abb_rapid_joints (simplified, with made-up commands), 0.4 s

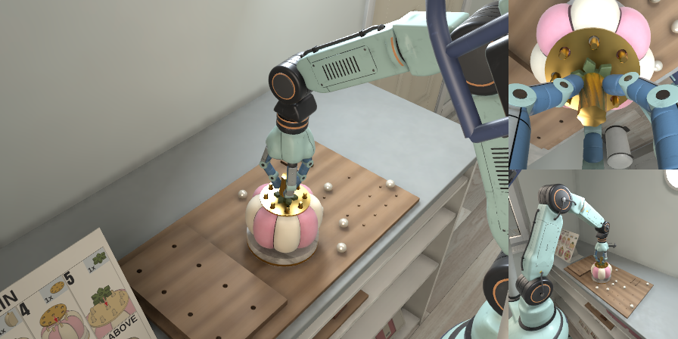R joints -3 12 105 0 55 166, 442 25 172, 0 1 -100, -96 -28 0, 20, tips 0 -19 146, 16 9 146, -15 8 147. Torso joints 269. Base. Camera -87 742 970, 50 -58 -65, -75 -67 2
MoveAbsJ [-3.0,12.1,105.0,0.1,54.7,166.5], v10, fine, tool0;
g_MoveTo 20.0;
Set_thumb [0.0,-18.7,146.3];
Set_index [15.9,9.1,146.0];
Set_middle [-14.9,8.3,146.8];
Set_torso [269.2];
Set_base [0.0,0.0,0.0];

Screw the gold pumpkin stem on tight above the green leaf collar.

MoveAbsJ [-3.3,12.1,104.7,-0.4,55.3,155.2], v10, fine, tool0;
g_MoveTo 27.0;
Set_thumb [0.0,-23.1,146.2];
Set_index [19.4,11.5,145.9];
Set_middle [-18.5,10.1,146.8];
